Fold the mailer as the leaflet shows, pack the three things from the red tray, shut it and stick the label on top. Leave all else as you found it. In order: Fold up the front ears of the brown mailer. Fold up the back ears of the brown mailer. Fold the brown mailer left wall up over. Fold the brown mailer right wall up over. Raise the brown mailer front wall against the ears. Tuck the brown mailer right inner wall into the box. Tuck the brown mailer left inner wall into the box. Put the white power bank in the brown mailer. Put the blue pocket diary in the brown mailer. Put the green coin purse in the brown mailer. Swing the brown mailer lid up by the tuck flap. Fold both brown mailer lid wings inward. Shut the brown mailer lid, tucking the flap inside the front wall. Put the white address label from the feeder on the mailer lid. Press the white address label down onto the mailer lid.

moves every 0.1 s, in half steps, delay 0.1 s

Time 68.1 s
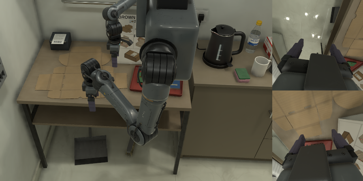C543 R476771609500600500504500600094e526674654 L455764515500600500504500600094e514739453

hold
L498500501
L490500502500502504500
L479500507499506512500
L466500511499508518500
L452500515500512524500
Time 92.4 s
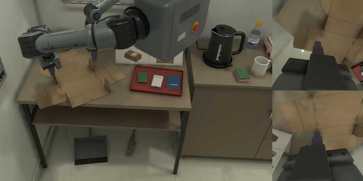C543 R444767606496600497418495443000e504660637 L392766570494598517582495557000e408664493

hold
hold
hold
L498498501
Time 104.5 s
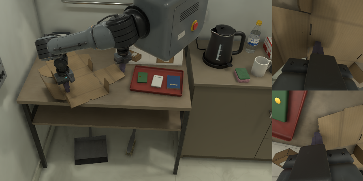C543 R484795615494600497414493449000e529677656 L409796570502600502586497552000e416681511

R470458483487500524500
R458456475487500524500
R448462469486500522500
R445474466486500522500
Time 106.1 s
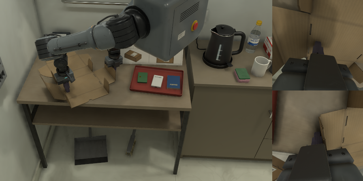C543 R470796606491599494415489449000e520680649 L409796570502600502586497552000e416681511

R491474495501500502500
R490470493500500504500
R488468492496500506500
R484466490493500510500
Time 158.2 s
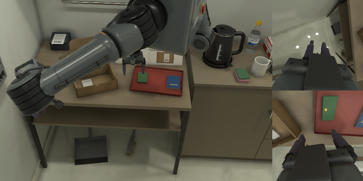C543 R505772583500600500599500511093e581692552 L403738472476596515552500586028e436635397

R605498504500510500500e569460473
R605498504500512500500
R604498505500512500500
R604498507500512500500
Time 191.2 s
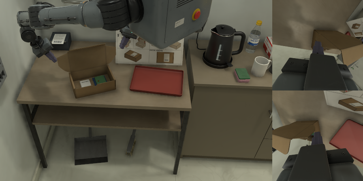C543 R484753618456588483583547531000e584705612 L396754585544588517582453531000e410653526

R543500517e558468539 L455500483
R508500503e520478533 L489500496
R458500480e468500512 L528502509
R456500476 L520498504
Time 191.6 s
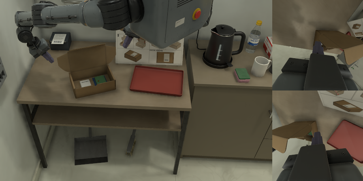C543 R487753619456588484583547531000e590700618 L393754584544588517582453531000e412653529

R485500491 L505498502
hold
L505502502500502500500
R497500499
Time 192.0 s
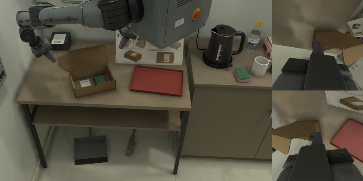C543 R483753617456588484583547531000e586701618 L395754585544588517583453531000e410653526

hold
R492500497 L508500503
R484500494 L517500508
R483500492 L514500507
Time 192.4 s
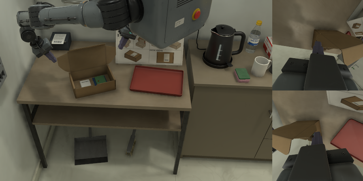C543 R481753617456588483583547531000e585701618 L396754585544588516583453531000e410653526

R489500494 L511498504
R497500493500502500500 L509500496
R501500488 L508502490
R502500481 L510502484
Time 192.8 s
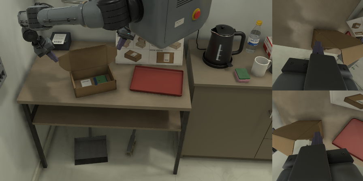C543 R479753615456588484583547530000e583702617 L398753585544588516583453531000e409653524

R503500477 L514502483
R501502473 L518502481
R498502472 L520502482
R496500471 L525502482
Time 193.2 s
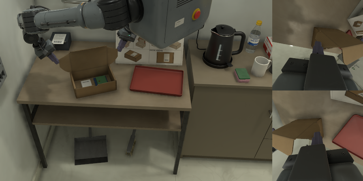C543 R480754611456589484583546530000e584703615 L400754581543589516583454531000e407653517

R491500471 L528502485
R487500471 L532502488
R482502471 L533502491
R478502471 L539504493
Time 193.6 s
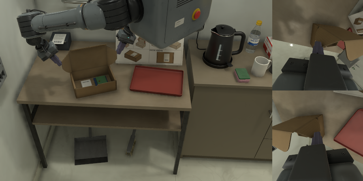C543 R479754605456588484583547531000e583704613 L405753577543589516583454531000e405653510

R477504473 L540504495
R474502477 L538504500
R472502482 L536502506
R467502486 L534502511
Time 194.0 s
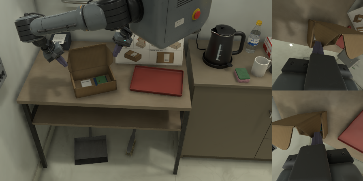C543 R474754599456588484583547530000e579706610 L412754576544589516583453531000e404654505

R467502491 L534502515
R467500495 L531502519
R476500500 L521502517
R508500503 L491502495
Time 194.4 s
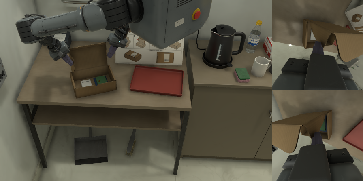C543 R467754597456588484583547530000e572706609 L419754580544588516583453530000e405655505

R545500506 L462500476
R560500521 L441500477
R559498537 L432498492
R547494544500506500500 L436494505500492500500
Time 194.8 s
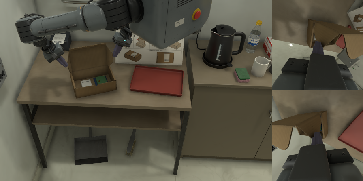C543 R476754600456588484583547530000e579706610 L410754576544588516583453531000e404655505

R532494540500514500500 L450492510500484500500
R500492544500518500500 L470490531500482500500
R474490549500518500500 L486490555500484500500
R476492538 L494492545501490502500
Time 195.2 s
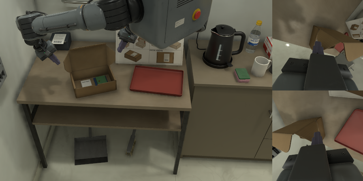C543 R480752610454588489586547521000e586704612 L401752581543588521579453539000e405654510

R491496513 L499498516
hold
R501502497
R496500500500502500500 L503498505
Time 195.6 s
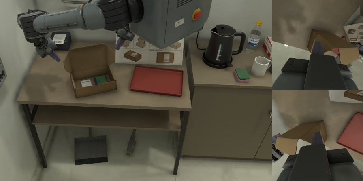C543 R478752613454588490586547519000e583704614 L400752585541588522578453542000e406654513

R475500494500504500500 L521498517500502500500
R455500488500504500500 L539500528499504498500
R450500488 L540500525
R459500488 L537500518
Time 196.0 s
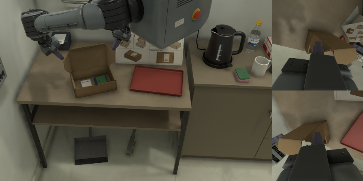C543 R471752612454588491587547517000e578705613 L406752589542588521578453540000e407655515

R467500486 L534500511
R475500485 L528502504
R490504474 L526504486
R507508457 L524510462e488500455
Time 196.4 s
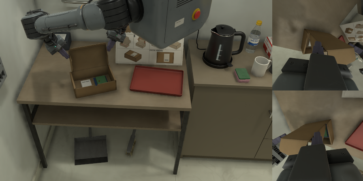C543 R465752609454589491587546517000e571705611 L412752591541588521579453541000e407656514

R512514444 L528516450
R512520444e525508482 L528522450499502498500
R509526447e526504484 L527526454
R508528450e526506484 L526530457
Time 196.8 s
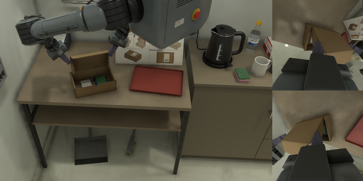C543 R469754599454589492587546517000e575707608 L415754581541589521579454541000e405656504

R509534452e524506485 L525534460
R507536457e522504490 L525538464
R507538462 L523540468501502497500
R505540467499498503500 L521542473
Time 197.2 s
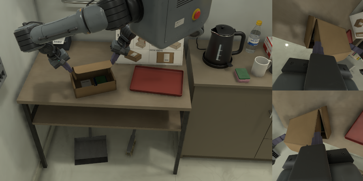C543 R472762590455589492587546517000e581708605 L418761572541589521579454541000e405659497

R504544470498496501500 L520546476501504497500
R504546474498494501500 L518548481501508497500
R502548481499494503500 L513552485499508498500
R502546486499494503500 L510548489499506498500
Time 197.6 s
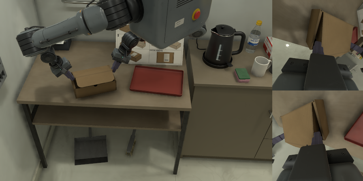C543 R473771585455589490586546520000e583708604 L420771567542589520580453538000e407663495

R511522495 L498526492
R520498504 L483500492
R528484513498496501500e525488517 L470484492500504500500
R533476520499492498500 L462472493500508500500
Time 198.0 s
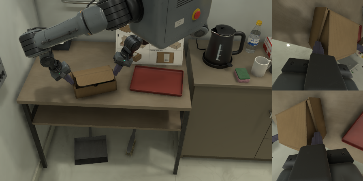C543 R476775585454588488586547522000e586708604 L418775565543588519581453536000e408665497

R521460532501492493500 L465442496500506500500
R506458541505494487500 L475414494497502503500
R477490555508494479500 L496402500495502509500e480446465
R454528563508494474500 L517402514496502511500e482446475
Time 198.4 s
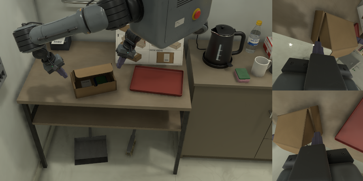C543 R480768592461592488587540528000e586706608 L412760564541589517583455533000e405658494

R446540551505496482500 L529404520495502513500
R453538528503498492500 L533404520493502514500
R476524509 L541410523493504514500
L547418529493504519500
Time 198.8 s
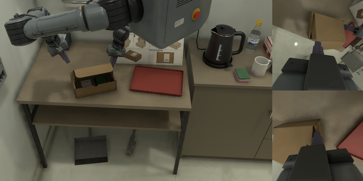C543 R469776602472596491590529531000e567705611 L419738568532594513588466534000e401647490

R499500503500500500500 L560436539490504522500e496470559
L574456545492504521500e500460586
R501500502 L584478549496502515500e506460590
L589496549500500509500e514480588
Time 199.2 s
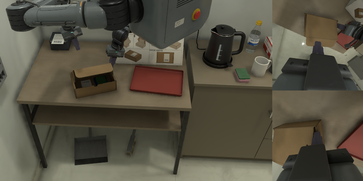C543 R469776602472596491590529531000e565705611 L433726577516598507593482532000e401640502

L593506549502500504500e521500583
L588508548503502501500
L551504529
L515502509502500499500
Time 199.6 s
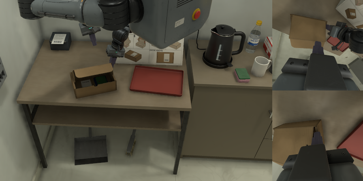C543 R469776602472596491590529531000e565705611 L452726587513599508594485531000e405638521

hold
L499500498
L505508491499500498500
R502506499 L523556439489500496500
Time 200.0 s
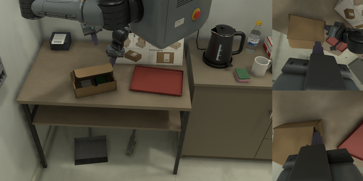C543 R469776602472596491590529531000e565705611 L453727587514599508594484532000e405639522

R505512496 L542606381479500492500
R508514494 L555626356474500492500e504574461
R506514495 L550618365473500490500e511566471
R502512499 L528580421468500488500
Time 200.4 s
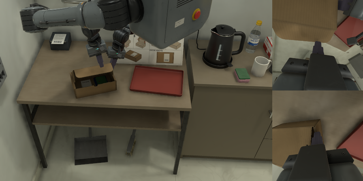C543 R470778601472596490590529531000e566705611 L462749562519598492593485534000e406651516

R500510500 L505538482466500489500
L496510515477500493500
L494502516492500497500
L494514511503500501500
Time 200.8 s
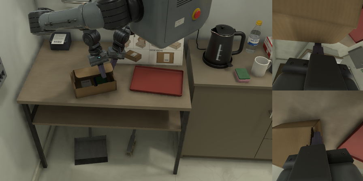C543 R470779601472595490590530531000e567705611 L464758557526593474592485537000e410657522

L495526509506500504500
L495534509508500503500
L496536511510500502500
L496536511511500504500
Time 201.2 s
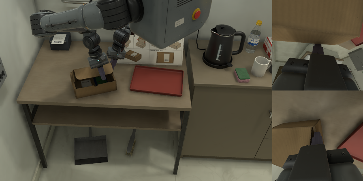C543 R470779601472595490590530531000e567705611 L463764559524595478592485536000e411660522

L495536513511500504500
L494536516515500504500
L491536519519500507500
L492534521521500508500e498510486
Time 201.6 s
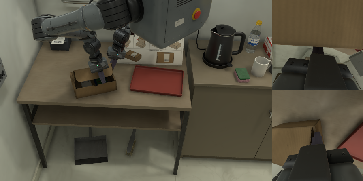C543 R470779601472595490590530531000e567705611 L462772562521597488592484535000e412664520

L491530524524500509500
L494526516520500506500
R503504501 L496524506515498504500
R504478500e498496505 L496514502
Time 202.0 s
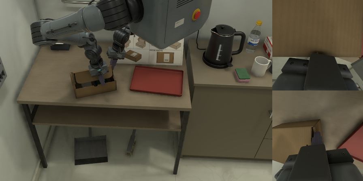C543 R470779601472595490590530531000e567706611 L461778566516599503593484532000e412666516

R503448501e495496504
R492436497e486498498
R479444483499500503500
R460468470497500503500
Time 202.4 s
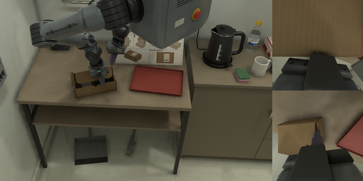C543 R469768600472595490590530531000e566705611 L461778566515599505593484532000e412667515

R450492464497500503500
R467512471
R492524488
R504526494
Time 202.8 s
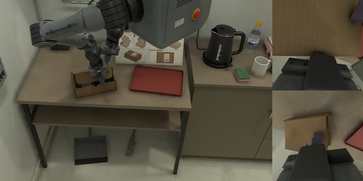C543 R461767594470595489589532531000e559705608 L460778566515599505593484532000e412667515

R505528491
R505526491
R504522494
R504512498 L499500498
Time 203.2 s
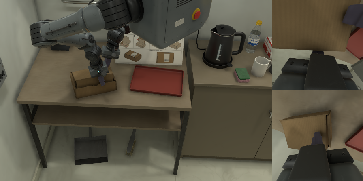C543 R462771592470595489589532531000e560706607 L460778566515599505593484532000e412667515

L500490496
R504510494 L500480471
R506514489 L495472447
R506520489 L476470443
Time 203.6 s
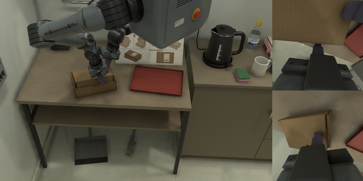C543 R462773592469595489589533531000e561706607 L460775562515599505593484533000e410665512

R506522493 L452470458e475462450
R503518501 L441470468e477460451
R501516502 L441468468e480460447
R501514502 L440470466
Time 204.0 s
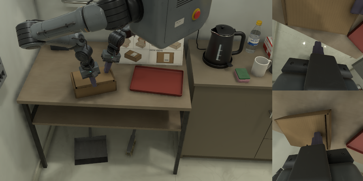C543 R463776590469595489589533531000e562706607 L449768553515599505593484533000e405658500

R501512502 L445472471
R501510502 L466482483
hold
hold
